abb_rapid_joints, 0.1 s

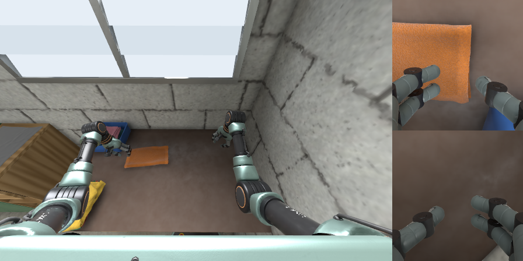R joints 27 -8 79 2 -99 -41, 578 -137 117, 10 17 -98, 70 69 19, 29, tips 0 -24 146, 12 23 147, -12 23 147. L joints 24 29 66 36 -94 -95, 525 436 74, 1 -15 -99, -10 98 -16, 40, tips 0 29 146, 12 -28 147, -12 -28 147. Torso joints 851. Base. Head 0 50. Camera 132 1 768, 64 0 -77, 0 -100 0
T_ROB_R: MoveAbsJ [26.8,-8.4,78.9,2.1,-99.3,-41.3], vmax, fine, tool0;
T_ROB_R: g_MoveTo 29.5;
T_ROB_R: Set_thumb [0.0,-23.7,145.6];
T_ROB_R: Set_index [11.5,22.9,146.8];
T_ROB_R: Set_middle [-11.5,22.7,146.5];
T_ROB_L: MoveAbsJ [24.1,29.4,66.2,35.6,-93.7,-95.1], vmax, fine, tool0;
T_ROB_L: g_MoveTo 39.6;
T_ROB_L: Set_thumb [0.0,29.1,145.7];
T_ROB_L: Set_index [11.5,-27.6,146.7];
T_ROB_L: Set_middle [-11.5,-27.6,146.5];
Set_torso [851.4];
Set_base [0.0,0.0,0.0];
Set_head [0.0,50.1];

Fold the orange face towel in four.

T_ROB_R: g_MoveTo 29.6;
T_ROB_R: Set_thumb [0.0,-23.8,145.5];
T_ROB_R: Set_index [11.5,23.0,146.7];
T_ROB_R: Set_middle [-11.5,23.3,146.5];
T_ROB_L: MoveAbsJ [24.5,28.4,65.0,34.1,-92.8,-95.2], vmax, fine, tool0;
T_ROB_L: g_MoveTo 40.8;
T_ROB_L: Set_thumb [0.0,30.7,145.7];
T_ROB_L: Set_index [11.5,-29.7,146.6];
T_ROB_L: Set_middle [-11.5,-29.7,146.5];
Set_base [0.1,0.1,0.0];
Set_head [0.0,50.0];
